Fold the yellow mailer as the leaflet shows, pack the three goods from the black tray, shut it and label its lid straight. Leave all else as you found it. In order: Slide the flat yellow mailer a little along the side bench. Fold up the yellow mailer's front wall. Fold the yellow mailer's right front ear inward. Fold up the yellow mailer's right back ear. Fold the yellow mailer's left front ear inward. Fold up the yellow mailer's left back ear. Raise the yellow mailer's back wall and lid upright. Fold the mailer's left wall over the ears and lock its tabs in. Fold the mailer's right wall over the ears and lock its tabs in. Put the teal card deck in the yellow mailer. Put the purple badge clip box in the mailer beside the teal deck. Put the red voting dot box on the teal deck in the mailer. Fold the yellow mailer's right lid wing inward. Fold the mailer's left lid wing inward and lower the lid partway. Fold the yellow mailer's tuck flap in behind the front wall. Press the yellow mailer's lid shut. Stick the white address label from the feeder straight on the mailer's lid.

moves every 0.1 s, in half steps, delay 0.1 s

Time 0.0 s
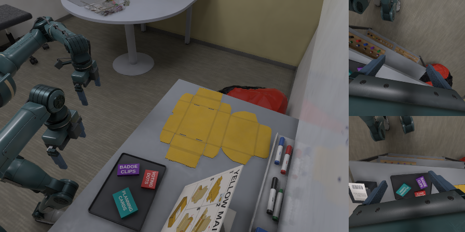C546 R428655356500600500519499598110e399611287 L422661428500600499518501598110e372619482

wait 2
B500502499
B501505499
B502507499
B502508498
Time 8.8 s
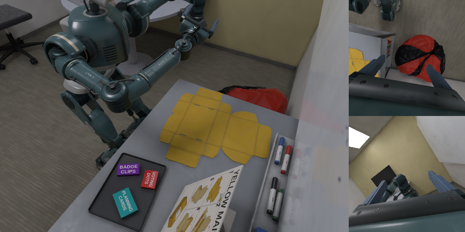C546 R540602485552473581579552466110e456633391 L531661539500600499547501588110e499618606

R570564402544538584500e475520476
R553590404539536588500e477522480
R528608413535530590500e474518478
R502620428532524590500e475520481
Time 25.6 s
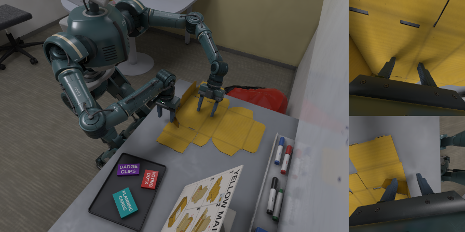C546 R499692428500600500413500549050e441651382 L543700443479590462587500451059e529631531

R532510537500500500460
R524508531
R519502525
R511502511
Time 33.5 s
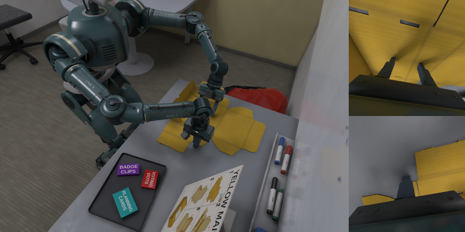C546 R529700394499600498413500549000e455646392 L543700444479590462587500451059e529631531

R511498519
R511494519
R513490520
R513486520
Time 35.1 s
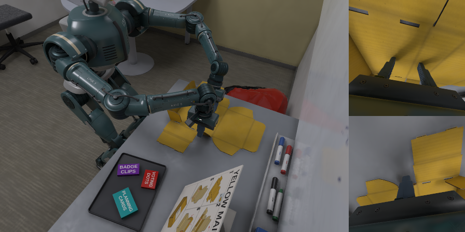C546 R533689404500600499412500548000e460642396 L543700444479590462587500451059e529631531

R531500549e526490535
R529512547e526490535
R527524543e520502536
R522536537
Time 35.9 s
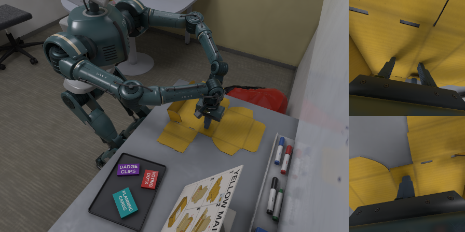C546 R542698419500600500413500548000e468643410 L543700444479590462587500451059e529631531

R503516500
hold
R501510498
R499486492
R492460481
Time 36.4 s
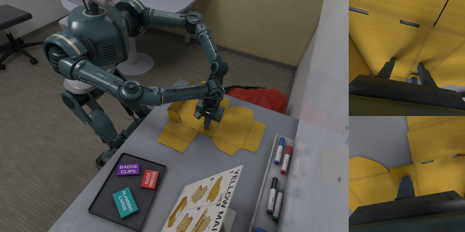C546 R542698418500600500412500548000e467643409 L543700444479590462587500451059e529631531

R480446457
R473454444
R480474460
hold
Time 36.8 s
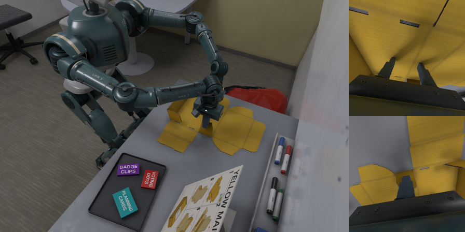C546 R537687410500600500413501549000e463640400 L543700444479590462587500451059e529631531

hold
hold
R502504497
hold
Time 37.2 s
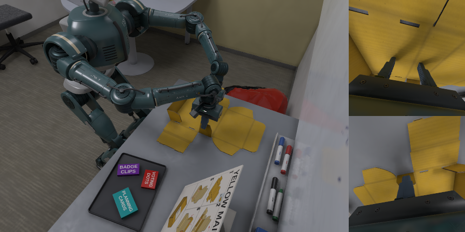C546 R536687409500600500412500548000e463640400 L543700444479590462587500451059e529631531

hold
hold
R499474502500500500540 L500502523508502496491
R494450511503500500540 L506470548513502493500
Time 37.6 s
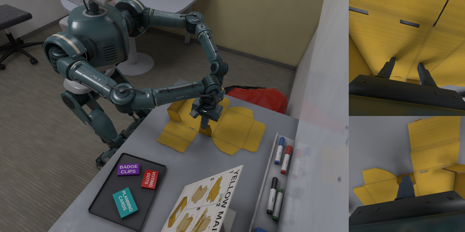C546 R536685409500600500412500548004e462639400 L543700445480591465587500451059e530630532

R486454542509500494540e487488480 L507442563514500491500e502438547
R476480575514500491540e479510474 L499432567514500491500e500434550
R470502585520500490540 L491440574514498491500
R470518585520500490540 L483450578514498491500
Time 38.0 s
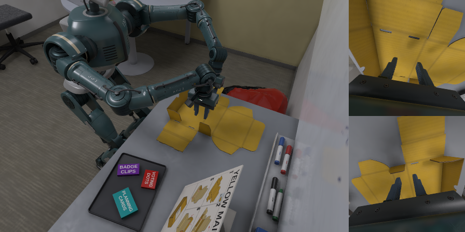C546 R532679423506599510412500548040e459640395 L543686460486596475587500451050e530617544

R469536577520500490540 L474458581516500492500
R471552564521500489535 L466468580516500492500
R479570547521500489500 L461480581516500492500e484468561
R487580530520500490500 L456488580515500494500e482472557
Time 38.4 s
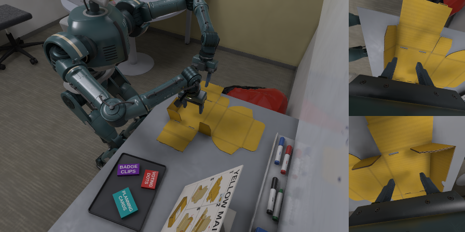C546 R526690437514596525413501548076e452653391 L535679477493599485588499452050e527609557

R495576514 L449496580515500494500e482478554
R499560504504500498500 L445504576516500492500
R500532500 L441512571516500492500
L445528562513500493500
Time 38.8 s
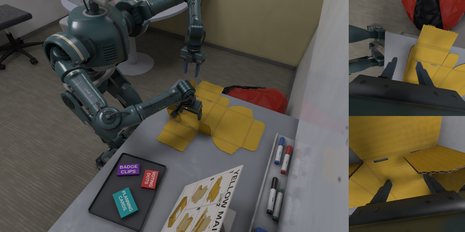C546 R525699439517594531412500548084e448659391 L523679494499600496588499452050e523606568

L468560536508500496500
L495582506e513526483
R500528500 L532560474e518518461
L562522452e516508449
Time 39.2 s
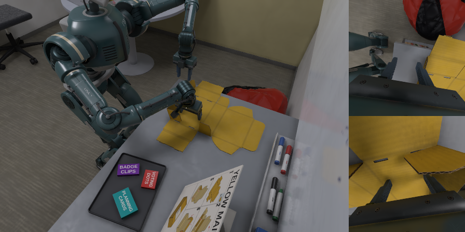C546 R525699439517594531412500548084e448659391 L521692497501600500588499452050e525610566

L555506444
L531504446
L511504446
L498506446500500500460
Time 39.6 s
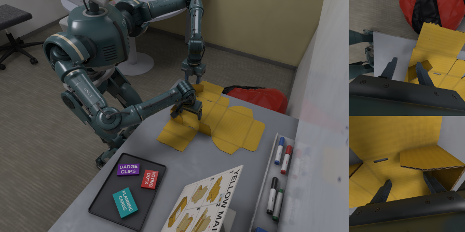C546 R525699439517594531412500548084e448659391 L529693485501600500588500452050e528611554

L489506452500500500460
L484506455499500502460
L486506462499500502461e501500463
L490504470e499496469
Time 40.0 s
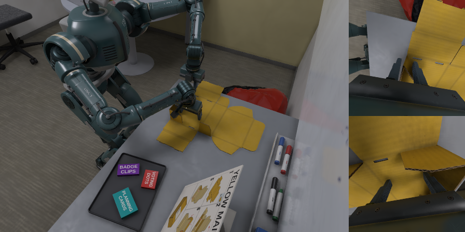C546 R525699439517594531412500548084e448659391 L526694476500600500588500452021e528612545

L496502482
hold
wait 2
L502500497500502500500
L504500498500502500540
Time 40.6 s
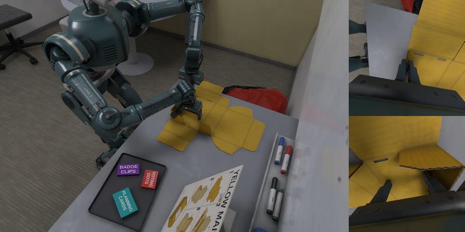C546 R525699439517594531412500548084e448659391 L525694474500600500588500452007e528611542

L505500504500502500540
L506500512500502500538
L509498522
L514498528
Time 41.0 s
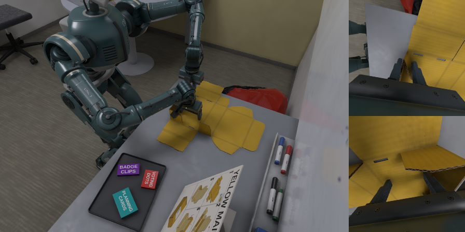C546 R525699439517594531412500548084e448659391 L526694475500600500587500451035e528611545

L517500533
L523502535500496500460
L544502541500484500460
L567502541502472501460e496500535
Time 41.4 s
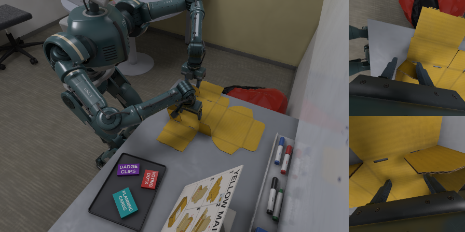C546 R525699439517594531412500548084e448659391 L530693483500600499589499454042e528612554

L581504526502468501463
L585504507500466500500
L589508492500464500500
L587510481500466500500
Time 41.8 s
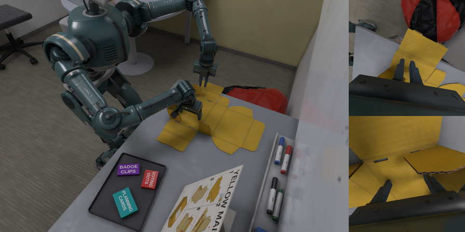C546 R525699439517594531412500548084e448659391 L548694488500600500597500478006e528614554

L585510472500466500500e507518448
L581512466500466500500e506520436
L579518462500466500500e502528431
L573524460498468499500e500534424
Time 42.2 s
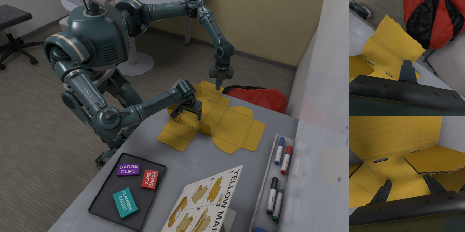C546 R525699439517594531412500548084e448659391 L566696482499600500600501504000e530620540

L545534474498482499500
L517542491501494498500
L505530496
hold
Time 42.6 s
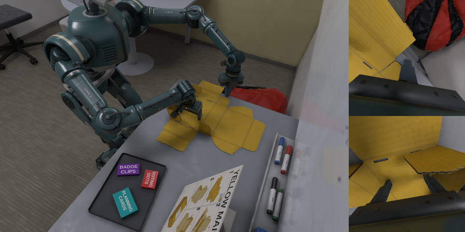C546 R525699439517594531412500548084e449659391 L574701478500600500599500516000e530625533

hold
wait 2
L498514496
L493510492
L488510483
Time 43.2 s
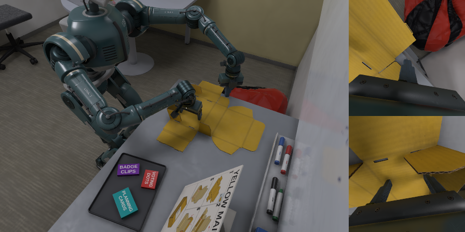C546 R525699439517594531412500548084e449659391 L574701478501600501599499516000e530624533

L484510475
L485508476499494502500
L489504479498486503500
L489500481498484503500
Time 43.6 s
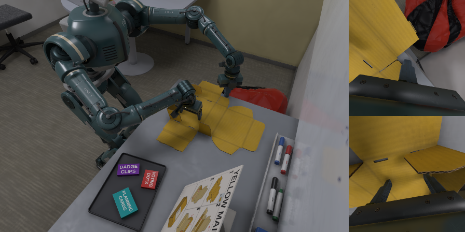C546 R525699439517594530413500549084e449659391 L573701477501600502597498523000e529624532

L489498484496482502500
L489494484496482502500
L489492484496482502500
L491488483498482503500
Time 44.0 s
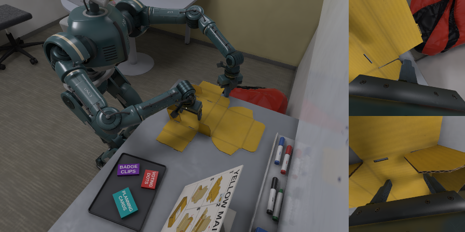C546 R525699438517594530413500549084e448659391 L573700476502600502593498537000e529623532

L489482481496482505500
L485472476496482502500e496476495
L480466470496482502500
L474468458498482503500
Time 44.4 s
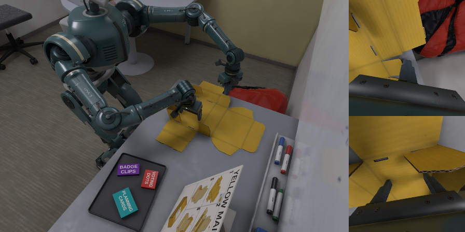C546 R525699438517594530413500549084e448659391 L572693474502600501586498551000e529619531

L470478450498482503500
L463492439498484503500
L460508437498482503500
L470514447499480502500
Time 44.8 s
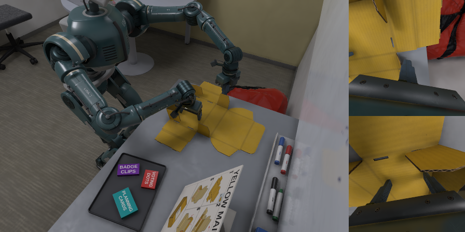C546 R525699438517594530413500549084e448659391 L565689462501600500578499562000e527618524

L475524453499482502500
L478536460499482502500e491514463
L484542468500480500500
R500528503 L490540480500480500500
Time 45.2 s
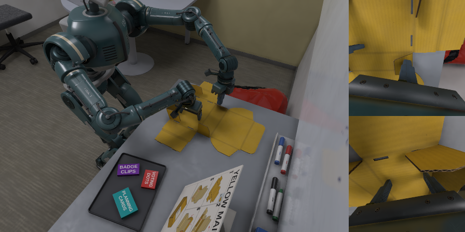C546 R525699438517594530413500549084e448659391 L560696454500600500568500573000e525621516

L496530489500480500500
L499520494500480500500
L501514496500480500500
L501512496499480502500
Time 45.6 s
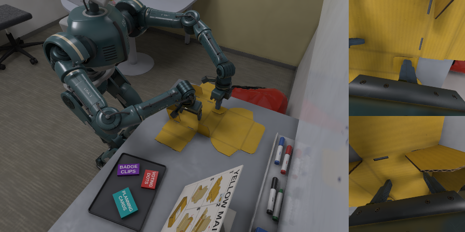C546 R525699438517594530413500549084e448659391 L559699453501600500556499583000e524623514

L502508497499482502500
L508484503
L516456512498496499500
L538446519494498488500e506456532
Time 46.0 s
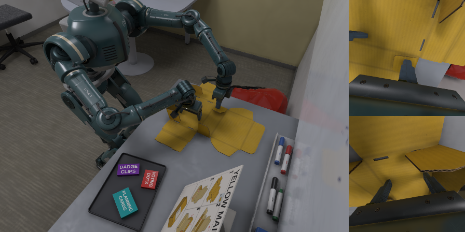C546 R525699438517594530413500549084e448659391 L561694454501600499548500587000e525620517

L559458518487500477500
L569478502483500472500
L563498487483500472500
L538516486491500483500
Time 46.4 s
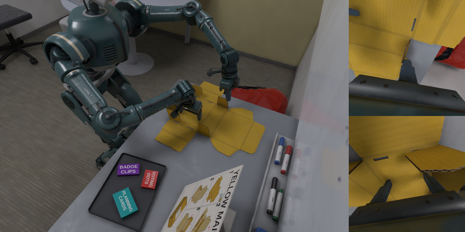C546 R525699438517594530413500549084e448659391 L573688455520597489548500588000e526615523

L518526493
L508520496
hold
hold
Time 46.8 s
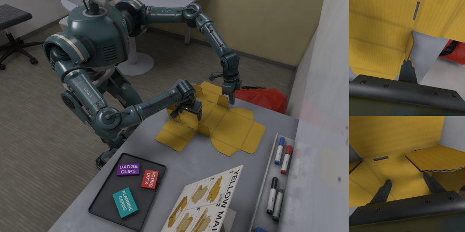C546 R525699438517594530413500549084e448659391 L576692454523597487548500588000e526618522

hold
hold
L503504500
L503506500
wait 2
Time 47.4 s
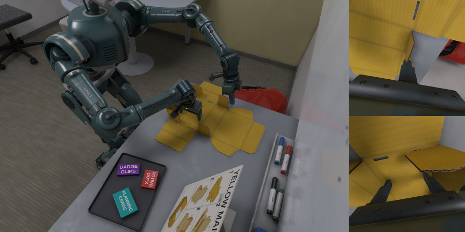C546 R525699438517594530413500549084e448659391 L576692454523597488548500588000e526618522

hold
L497504498500504500500
L491502496500508500500
L490496500500506500500
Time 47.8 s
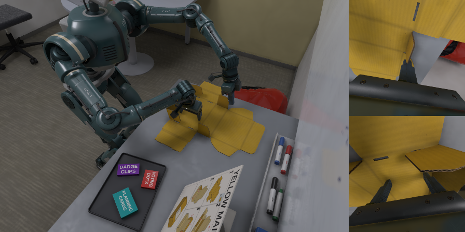C546 R525699438517594530413500549084e448659391 L574692453522597487551500586000e526618522

L489488504
L484484511e499474517
L479480514e499468522
L474480518e499468524
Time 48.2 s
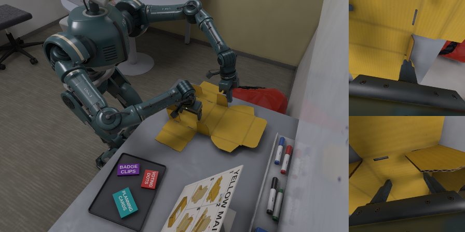C546 R525699439517594531412500548084e448659391 L571688455523596486552500586000e526612526

L469484521e500472530
L463494525502500501500e502482537
L461504525502500501500e504492541
L457512527500500500500e504492538
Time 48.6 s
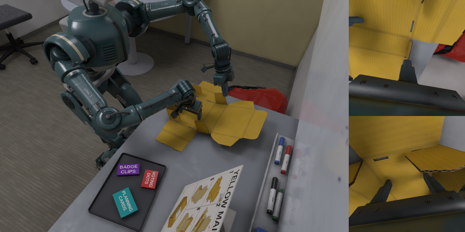C546 R525699439517594531412500547084e449659391 L565682459525596484552500586000e526607534

L459518527500500497500
L465528526499500494500
L469534524498500493500e504506528
L473542522496500495500e508520529
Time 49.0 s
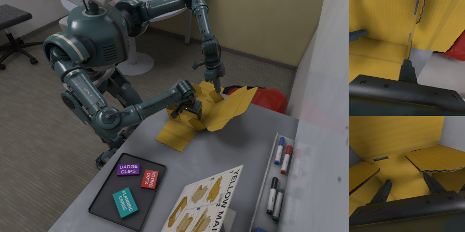C546 R525699439517594531412500547084e449659391 L557682463532593481552500586000e526604542

R500522500496502502500 L479546517497500498500e508522519
R493488492487504507500 L491544511e506520505
R485446483477504513520 L501540506503500502500
R481414473475504513500 L508536503
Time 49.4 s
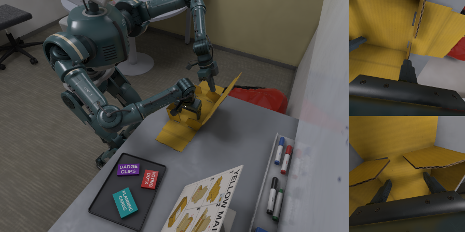C546 R523694437512597522413500549087e451654391 L553684465534592479552501585000e526605545

R472420461473504515500
R458448446472504517500e497446480
R450476437475504516500e483456472
R467496457486502509500e485478481
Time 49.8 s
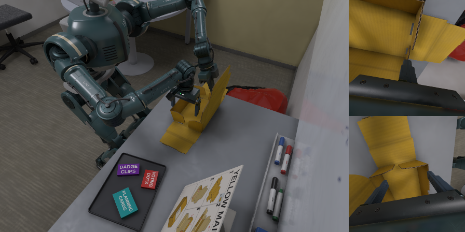C546 R514681426501600502414500552104e451643387 L554686465534592479552500585000e527606545

Re495490494
R501502498499500502500
hold
hold
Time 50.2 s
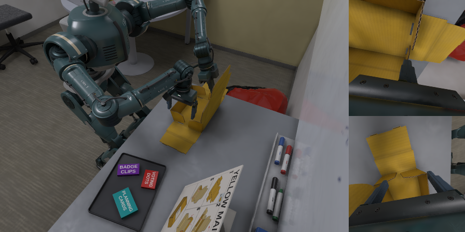C546 R513681424500600500414500552104e450642386 L554686465534592479552500585000e527606545

hold
hold
R500502500
R499502502
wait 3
R520512493500498500500
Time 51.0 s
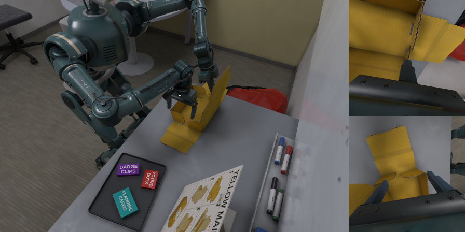C546 R513681425500600500414500552104e450642386 L554686465534592479552500585000e527606545

R535522487500496500500
R526526489
R511524496
R507520498
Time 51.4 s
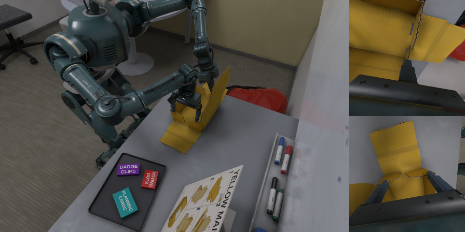C546 R517684423500600500414500550104e452642388 L554686466534592479552500585000e527606545

R509522494498500499478
R512524494
R512526494
R508532496
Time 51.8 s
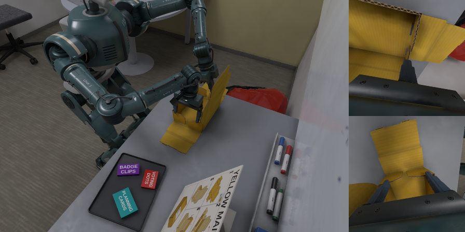C546 R519685422499600501413499550086e453643389 L553687466534592479552500585000e527606545

R501536498 L507506498
R500538500 L522490494
L538474496500500503540
L540474533496500512540
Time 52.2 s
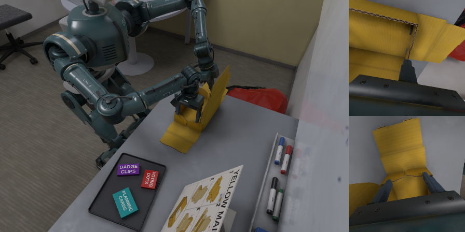C546 R520685421501600500413501550081e453643389 L556685465533592479552500585000e527606545

L534488574491502521540
L535498592491504526536e493524598
R500538500 L534506591489504527500e489528587
L535514592489504527500e486536580
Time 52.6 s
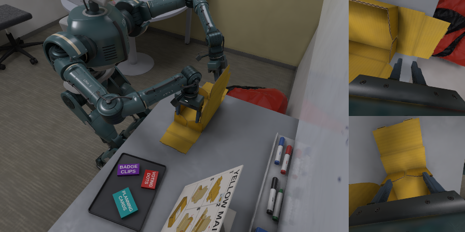C546 R520685421501600500413501550081e453643389 L563682481519595473553514584034e526611565

L534526591489504527500e487540566
L531542584491504526500
L529560575492504527500
L522582557491504528500
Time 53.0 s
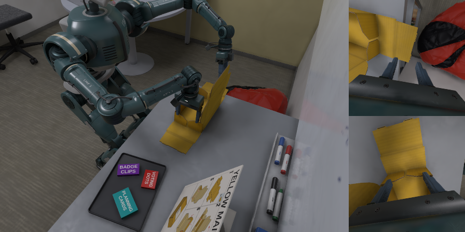C546 R520685421501600500413501550081e453643389 L570688501499594465550531581048e524621575

L513598533491506526500
L504606511491506526500
L496600495490504523500e515560454
L498564493493500515500
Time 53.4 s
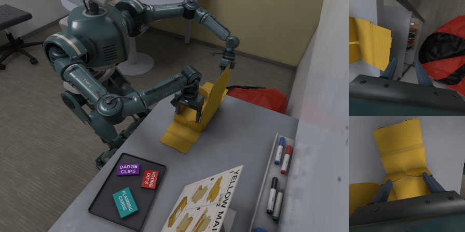C546 R520685421501600500413501550081e453643389 L571709508479588458545547576048e526635569

L501522498
L501504498
hold
hold
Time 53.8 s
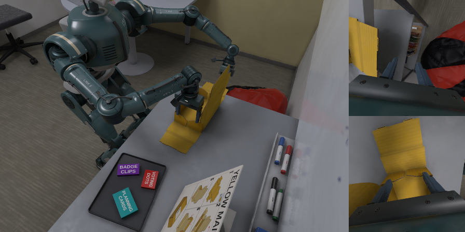C546 R520685421501600500413501550081e453643389 L570714507475586456543550575048e527637567

hold
L503504500
L501504496
L490502477
L480496457
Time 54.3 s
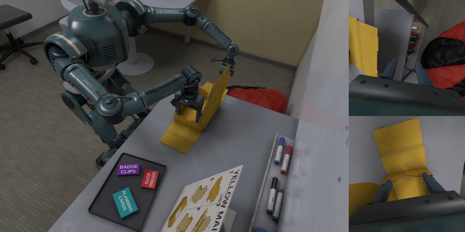C546 R520685421501600500413501550081e453643389 L570714506475587456543550575048e527637567

L482472461
L489448479
L490430480500502500500e499460512
L486424472e499456504
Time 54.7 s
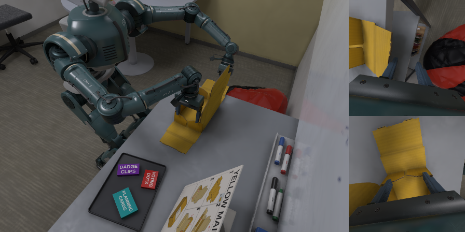C546 R520685421501600500413501550081e453643389 L566703499476587456543550575048e527631569

L483428467e499460502
L479436461502500501500
L476444456504500501500
L475452451508500496500
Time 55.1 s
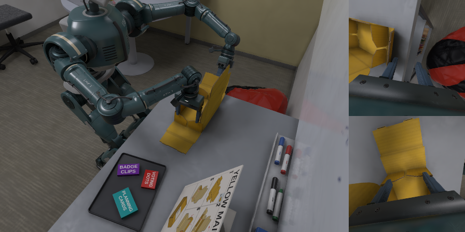C546 R520685421501600500413501550081e453643389 L561688491476587458544549576048e527623568

L473460449511500486500
L476470452514500478500
L477480455514498475500e499454472
L482488461510498477500e498458473
